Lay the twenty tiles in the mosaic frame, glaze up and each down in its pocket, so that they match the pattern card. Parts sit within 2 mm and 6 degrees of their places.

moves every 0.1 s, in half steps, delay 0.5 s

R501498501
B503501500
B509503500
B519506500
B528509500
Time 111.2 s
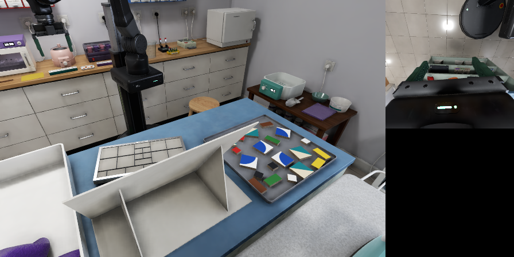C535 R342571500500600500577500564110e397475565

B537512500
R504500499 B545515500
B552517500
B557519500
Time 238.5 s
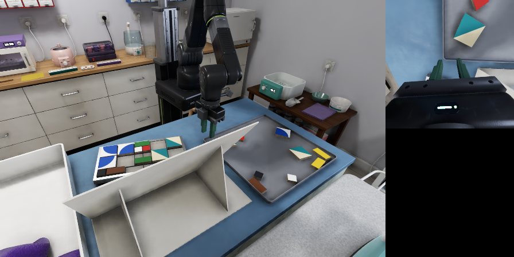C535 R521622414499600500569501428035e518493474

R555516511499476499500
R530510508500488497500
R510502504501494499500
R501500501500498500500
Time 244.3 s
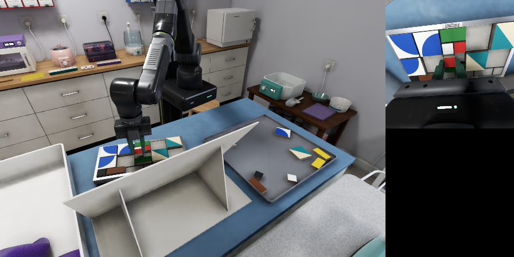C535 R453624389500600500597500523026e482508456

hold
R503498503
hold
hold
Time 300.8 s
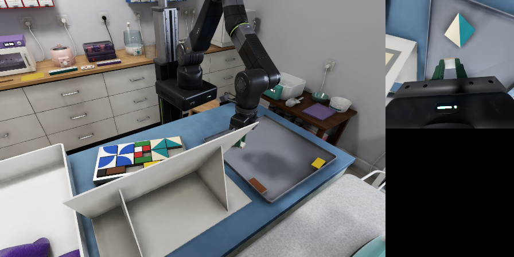C535 R541620398500600500563500578026e529502467

R394498505499524501500
R394498496499524501500
R396498489499522501500
R397500482501522501500
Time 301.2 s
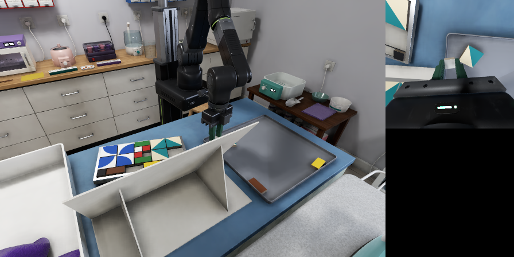C535 R519620404501600500576500565026e518496470

R397498477501522501500
R399500473500524500500
R402504470499524501500
R409510468499522501500
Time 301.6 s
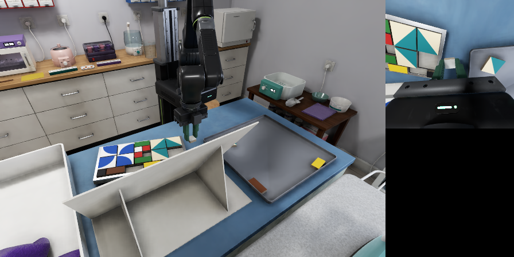C535 R497620404500600500586500551026e506495469

R421514467499520501500
R447512479499514501500
R472508488499508501500
R490502496
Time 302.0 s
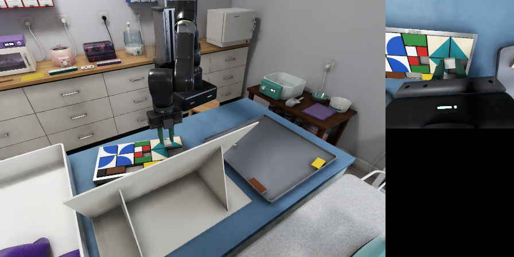C535 R475621398501600500593499536026e495498464

hold
hold
hold
R501502504500500500507
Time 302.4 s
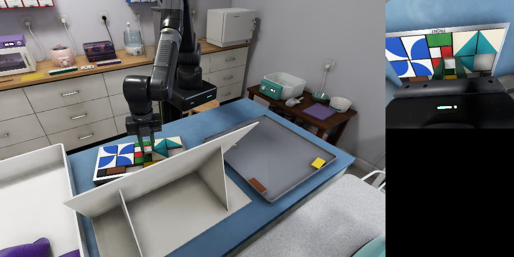C535 R460624392500600500597500524026e486504459

R501506501
R501510501
R501510501
R501508504
R500504503
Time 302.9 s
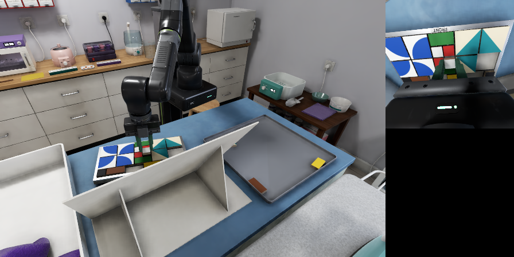C535 R459624392500600500597500523026e485505458

hold
hold
hold
R500498503500500500510
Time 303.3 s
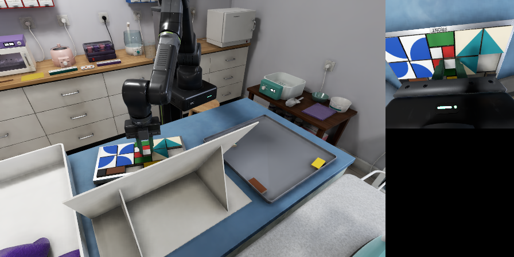C535 R460626392500600500597500523026e485506457

R500498503500500500505
hold
hold
hold
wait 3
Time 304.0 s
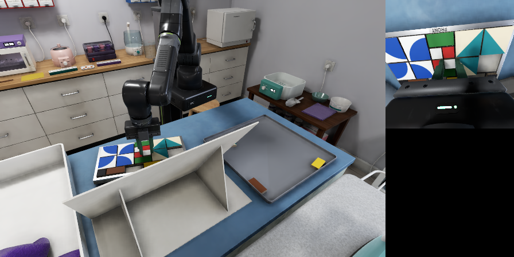C535 R459627392500600500597500523026e485507456

R500492503500500500536
R503486503
R514478506
R531474512
R559480518500502500500
R580490523
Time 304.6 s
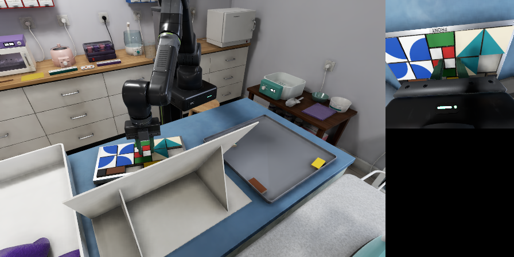C535 R459627392500600500597500523031e485507456

R593496527500502500500
R597498529
R598498530500502500500
R598498530500504500500
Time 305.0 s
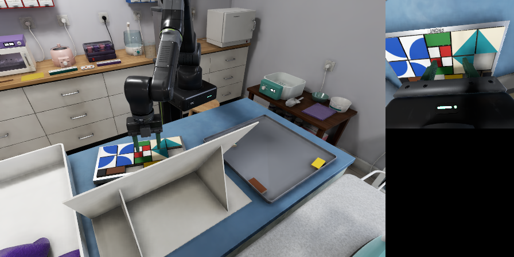C535 R462623393500600500597500523068e487504459

R598498530
R600498529500502497500
R598498527499502499500
R598500530500502500500
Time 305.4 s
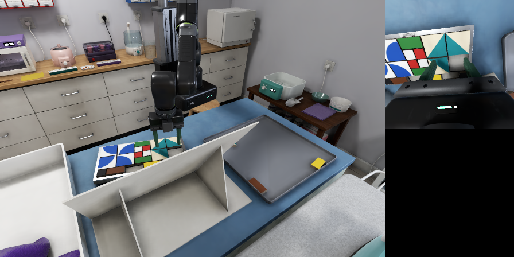C535 R481622398499600500598501522067e497499463

R598502530500502500500
R597506529500502497500
R590512527500502497500
R579518524500502500500
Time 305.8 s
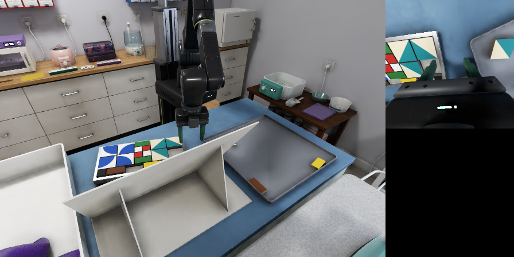C535 R503622404499600500598501519067e508496468

R556516518500502500500
R529510510
R510504504
hold
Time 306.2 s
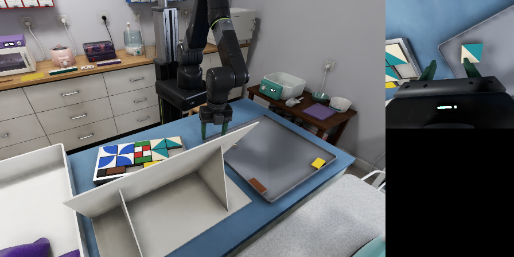C535 R526623410500600500598500518067e522496472

hold
hold
hold
hold
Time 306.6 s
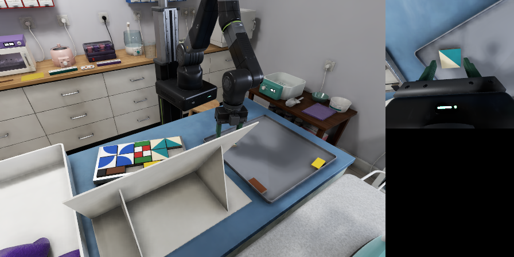C535 R536626413499600500599501516067e526497472

R499498501
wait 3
R499506501
R499512501
R500516503
R500514503
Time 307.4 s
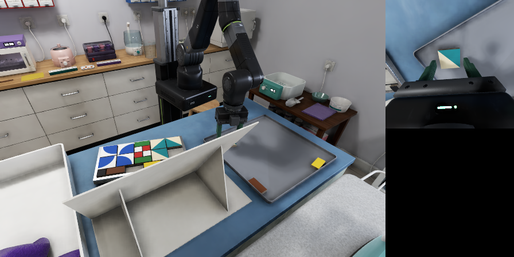C535 R536626413500600500599500517067e526497472

R500512503
R499508501
hold
hold
R500498503500500500486
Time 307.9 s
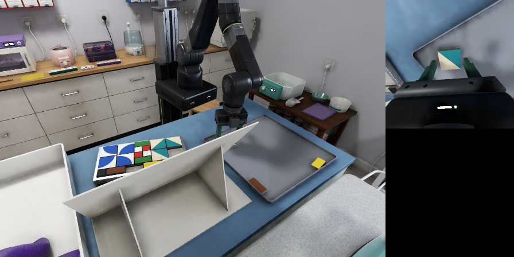C535 R536629413500600500599500517067e527498471

hold
hold
hold
hold
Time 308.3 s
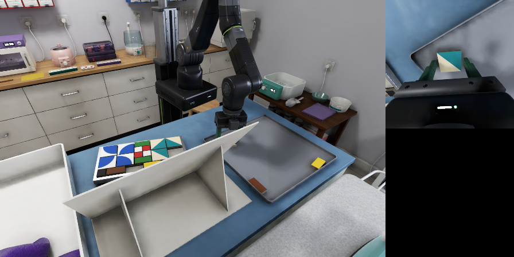C535 R536631413500600500599500517067e527499470

R501498501500500500496
hold
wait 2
R499488501500500500490
R499476501
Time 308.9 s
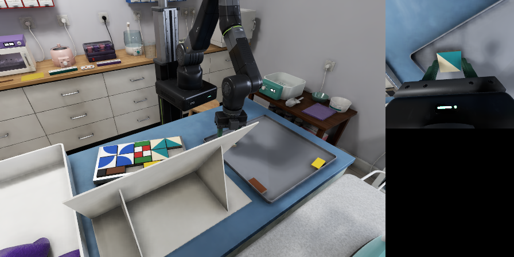C535 R536631413500600500599500517057e527499470

R496458501499496499500
R492448500500492500500
R480456494500480500500
R471478490500470500500
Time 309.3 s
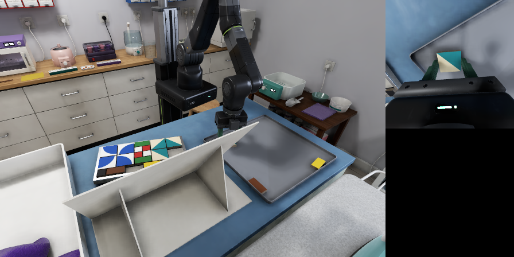C535 R536631413500600500599500517057e528499470

R462492487500464500500
R458496485500462500500
R456498486500462500500
R456498486499462501500
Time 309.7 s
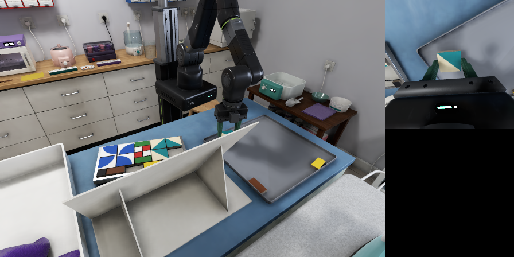C535 R535622412500600500598500521056e525495474

R458498485499462501500
R458498485500462500500
R458498485500462500500
R458498485499462501500
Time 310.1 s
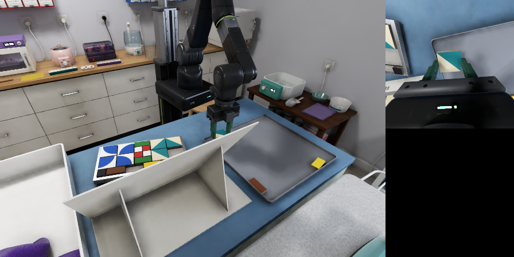C535 R527620409500600500588500547056e521495473

R458498485499460501500
R456498486500460500500
R456498486500462500500
R458498485500462500500
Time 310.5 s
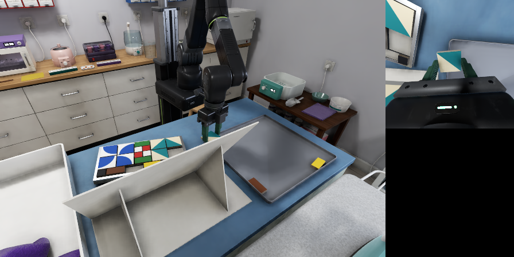C535 R518620405500600500572500570056e516495471

R459498486499462501500
R459498486499462501500
R458498485500462500500
R458498485500460500500
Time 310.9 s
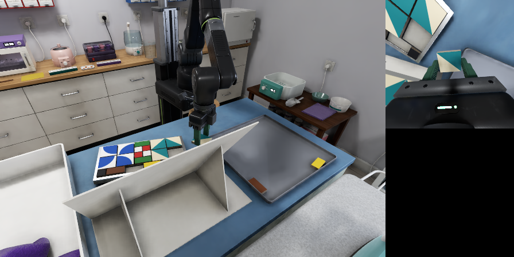C535 R508620402500600500548500588056e512496468

R456500486500460500500
R459504486500462500500
R461510488499464501500
R466514488499466501500
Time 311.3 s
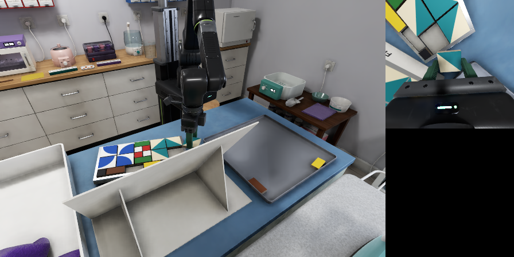C535 R499620398500600500522500598056e507498466

R477512494500476500500
R489506497500486500500
hold
R499498501
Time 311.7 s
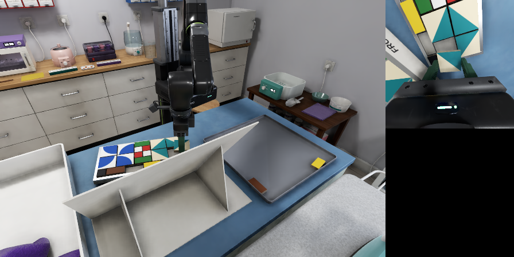C535 R490621394500600500493500600056e502500463

hold
R500498503
hold
hold
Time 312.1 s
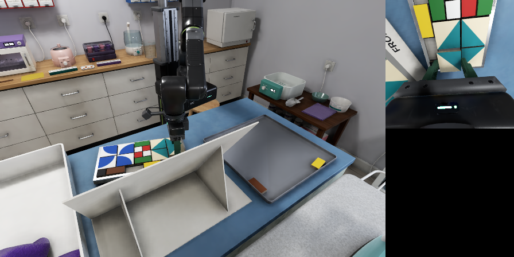C535 R486624393500600500477500597056e500502460

hold
R501496504
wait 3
R500504503500500500506
R500508503
R500510503
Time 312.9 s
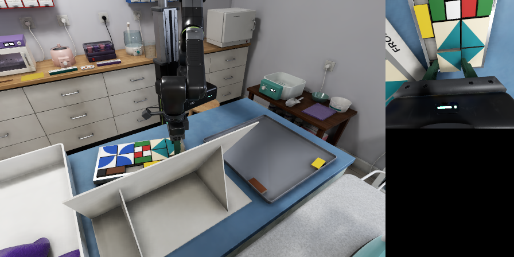C535 R486624393500600500477500597056e500502460

R500510503
R500508503
R500504503
hold
hold
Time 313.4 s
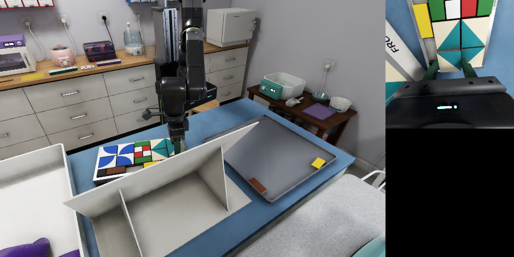C535 R486625393500600500477500597056e500503459

hold
R500498503499500499510
R500498503499500499505
R500498503500500500500
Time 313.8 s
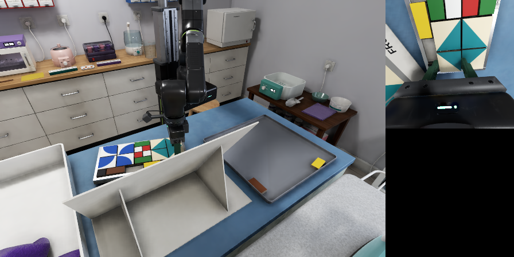C535 R486627393500600500477500597057e500504458

hold
hold
hold
hold
hold
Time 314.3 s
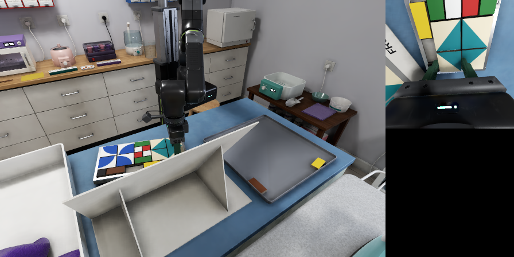C535 R486627393500600500477500597057e499504458

R500492503500500500505
R503486503
R514476506500504500500
R531472515500510500500
R559480524500516500500
R584490530500522500500
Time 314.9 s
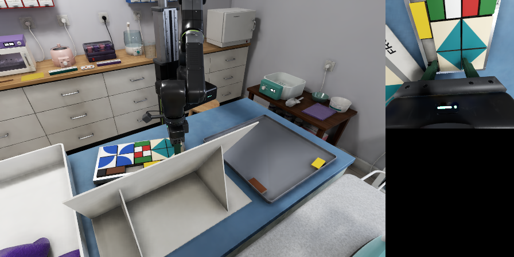C535 R486627393500600500477500597062e500504458

R598496530500524500500
R603498529500524500500
R606500526500526500500
R607498522500526500500
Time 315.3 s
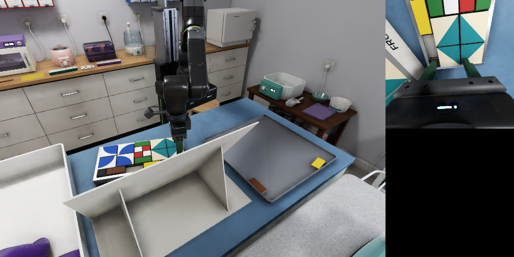C535 R489623394500600500480500598067e501501461

R607498519499524499500
R607498513499524499500
R607498508500526500500
R607498502501526499500
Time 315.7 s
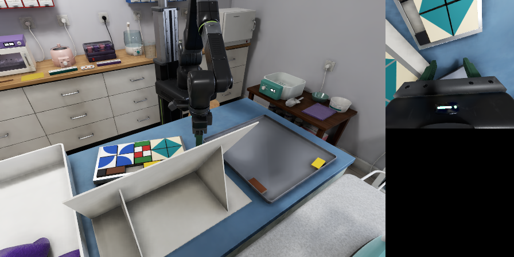C535 R509622400500600500497500600067e511498466

R608500499501524499500
R606498495499524499500
R606498489499526499500
R606498484500526500500
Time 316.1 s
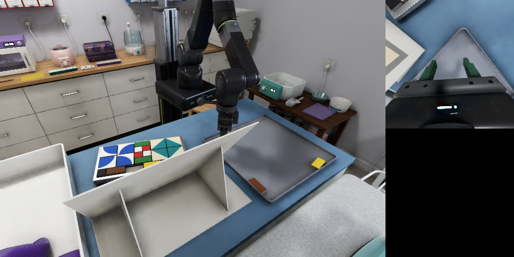C535 R532622403500600499516501599067e523498469

R605500479500524500500
R604500475499524499500
R602498471500526497500
R601498467501526499500
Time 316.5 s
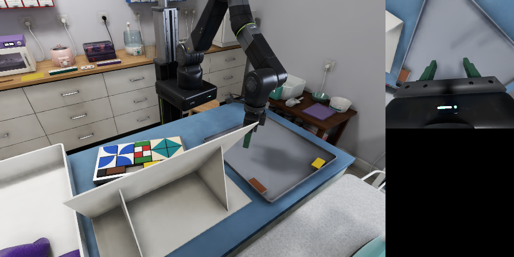C535 R555622403499600500534500594067e535502470

R600502462500524500500
R596508461499524499500
R590514461499524499500
R577520462499522499500
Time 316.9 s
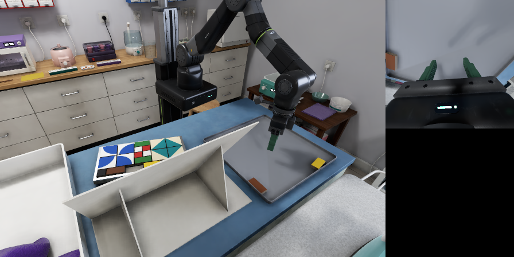C535 R578622398499600500552501586067e546511468

R551518473499516499500
R526510486499510499500
R507500496
hold
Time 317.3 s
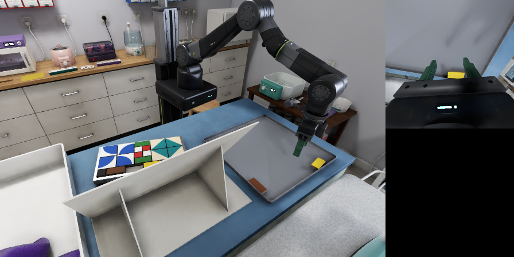C535 R602623389499600500568500573067e561531462

hold
R499500501
hold
hold
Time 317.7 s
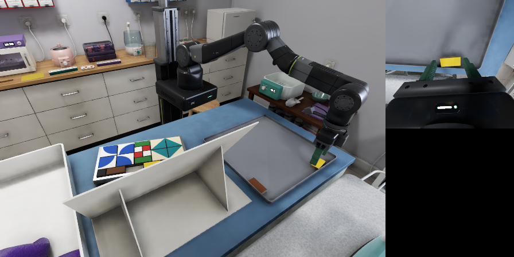C535 R612626384499600500576500565067e565542460

R497498500
R499500499
hold
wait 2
R497502503
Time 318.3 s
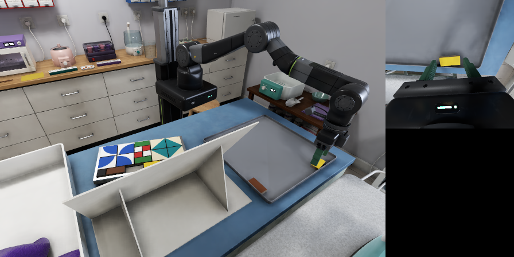C535 R612627384500600500576500565067e565542460

R499510504
R499514504
R500514503
R499510501
R499506501
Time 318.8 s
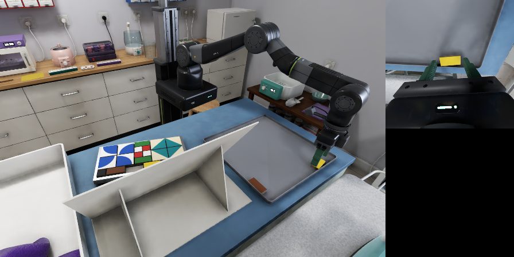C535 R612627384500600500576500565067e565543460

hold
hold
R499498501500498500486
hold
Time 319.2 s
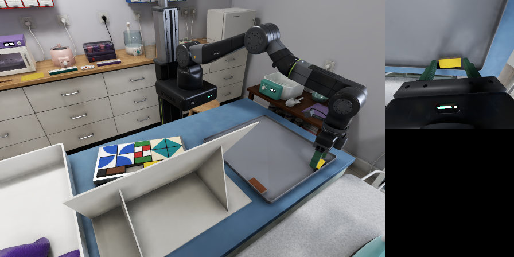C535 R612630384500600500576500565067e565544460

R499498501500500500500
hold
hold
hold
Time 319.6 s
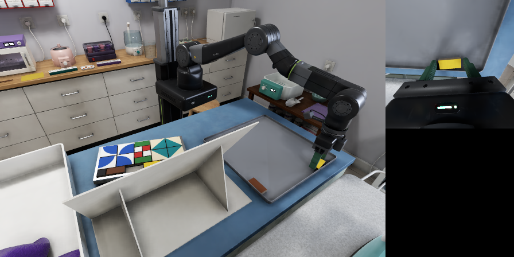C535 R612631384500600500576500565067e565544460

hold
hold
R499488501500500500490
R497476503
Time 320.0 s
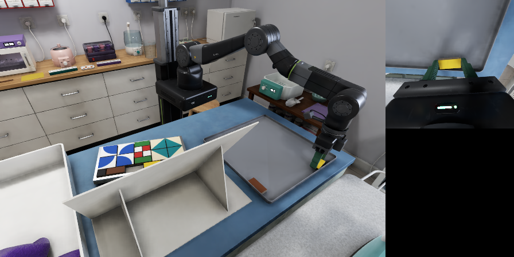C535 R612631384500600500575500566056e565544459

R490456507
R479446512500502500500
R453456523500506500500
R427478537500508500500
R409492543500508500500
R400496546500508500500
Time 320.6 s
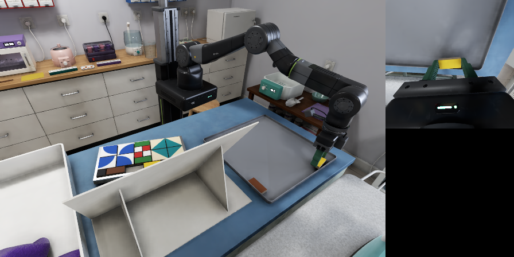C535 R612627384500600500575500566056e565543460

R394498543501508501500
R392498540501508501500
R392498535500510500500
R390498530500510500500
